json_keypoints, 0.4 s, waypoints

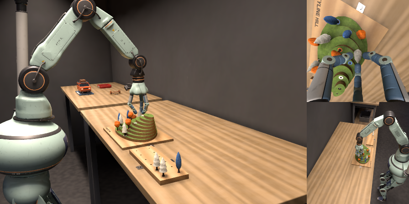R 466 15 89, 0 0 -100, 100 -7 0, 28, tips 0 -22 146, 19 11 147, -19 11 147. Base. Camera 0 -1280 397, 38 91 -19, 92 -39 -4
{"arm": {"points": [466.0, 14.6, 209.1, 441.9, 16.2, 89.2, 489.4, 13.0, 89.1], "thumb": [0.0, -21.8, 146.4], "index": [18.9, 10.8, 146.7], "middle": [-18.8, 10.8, 146.6]}, "base": [0.0, 0.0, 0.000]}

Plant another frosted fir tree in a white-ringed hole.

{"arm": {"points": [454.8, -27.1, 241.9, 430.8, -25.7, 122.0, 478.5, -28.5, 121.9], "thumb": [0.0, -21.2, 146.6], "index": [18.4, 10.0, 146.1], "middle": [-19.3, 10.9, 146.7]}}
